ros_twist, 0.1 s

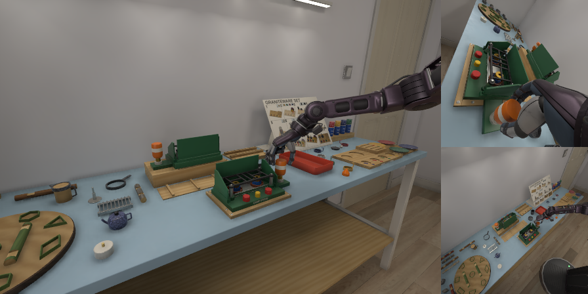R 507 -299 86, -1 -1 -100, 90 44 -1, 42, tips 12 12 104, 20 66 105, 5 66 105, -8 33 53, -18 33 48. Base. Camera 271 390 355, 56 -78 -29, -81 -58 -1

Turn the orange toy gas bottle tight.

twist: {linear: {x: 0.001, y: -0.002, z: 0.004}, angular: {x: -0.03, y: 0.02, z: 1.73}}
gripper: {position: 0.040}
thumb: {thumb_x: 0.004, thumb_y: 0.031, thumb_z: 0.000}
index: {index_x: 0.000, index_y: -0.024, index_z: 0.000}
middle: {middle_x: 0.005, middle_y: -0.019, middle_z: 0.000}
ring: {ring_x: 0.000, ring_y: 0.000, ring_z: 0.010}
little: {little_x: 0.000, little_y: 0.000, little_z: 0.000}
cmd_vel: {linear: {x: 0.000, y: 0.000}, angular: {z: 0.00}}
